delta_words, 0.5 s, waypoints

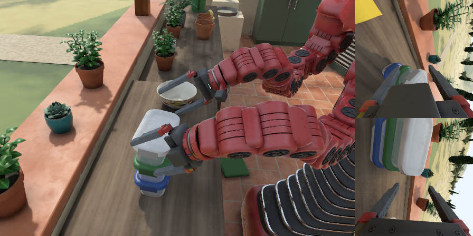R -6 422 637, -84 54 3, -54 -84 2, 80. L -54 425 411, -69 63 35, -57 -78 27, 80. Camera 632, 2 60 80, 100 -3 0

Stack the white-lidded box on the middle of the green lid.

R right 35 up 32 away 27 tipaway 0 L right 24 up 35 near 23 tipaway 0
